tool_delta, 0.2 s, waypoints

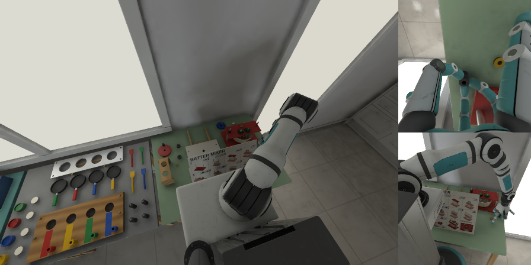R 506 980 547, 0 100 1, -81 0 59, 16, tips 0 -16 134, 112 -36 130, 9 13 134, -10 13 134, -112 -36 130. Base. Camera 1795, 0 83 56, 100 0 0

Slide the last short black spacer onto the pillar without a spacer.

R500500501500500500485t500505496i499500501m497496496r502497497l501500501 B500500500
